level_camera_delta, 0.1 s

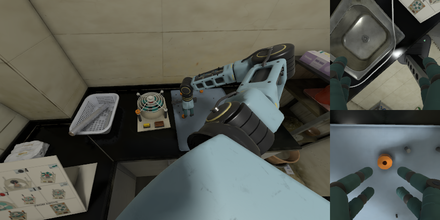R 144 579 444, 15 99 1, -9 0 100, 37, tips 18 -26 131, 19 27 131, -19 26 131, -19 -26 131. L -396 269 -247, 0 100 0, 67 0 74, 112, tips 19 66 131, 19 -66 131, -19 -66 131, -19 66 131. Base. Head -48 51. Camera 637, 0 78 62, 100 0 0

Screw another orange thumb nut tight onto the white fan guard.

R500502500500502500499i500500500m500500500r500500500 L500500500 B500500500
